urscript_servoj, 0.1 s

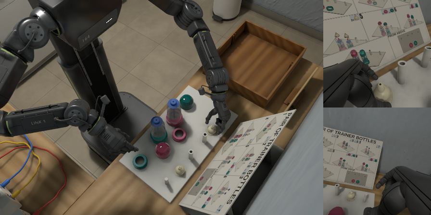R joints 36 74 -49 130 35 -50 88, 492 -232 218, 24 42 -87, 96 -26 13, 28, tips 13 11 104, 13 67 105, 5 37 63, -8 34 56, -18 33 50. L joints 48 26 -64 65 68 -33 26, 620 68 36, -8 -51 -86, -99 16 0, 34, tips 13 -8 104, 13 -71 105, 5 -37 63, -8 -34 56, -18 -33 50. Torso joints 800. Base. Camera 863 -430 1074, -38 36 -85, 76 65 -6
servoj([0.6336, 1.2999, -0.8588, 2.2684, 0.6045, -0.8795, 1.5365]) # right
rq_move(165) # right
set_thumb([0.013, 0.011, 0.104]) # right
set_index([0.013, 0.067, 0.105]) # right
set_middle([0.005, 0.037, 0.063]) # right
set_ring([-0.008, 0.034, 0.056]) # right
set_little([-0.018, 0.033, 0.050]) # right
servoj([0.8336, 0.4548, -1.1139, 1.1329, 1.1879, -0.5680, 0.4602]) # left
rq_move(149) # left
set_thumb([0.013, -0.008, 0.104]) # left
set_index([0.013, -0.071, 0.105]) # left
set_middle([0.005, -0.037, 0.063]) # left
set_ring([-0.008, -0.034, 0.056]) # left
set_little([-0.018, -0.033, 0.050]) # left
set_torso([0.800])
set_base([0.000, 0.000, 0.0000])

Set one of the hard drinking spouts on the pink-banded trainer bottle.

set_index([0.012, 0.067, 0.105]) # right
set_ring([-0.008, 0.034, 0.055]) # right
servoj([0.8225, 0.4362, -1.1142, 1.0896, 1.2086, -0.5438, 0.4183]) # left
rq_move(150) # left
set_thumb([0.013, -0.007, 0.104]) # left
set_index([0.012, -0.071, 0.105]) # left
set_ring([-0.008, -0.034, 0.055]) # left
set_base([0.000, 0.000, 0.0002])
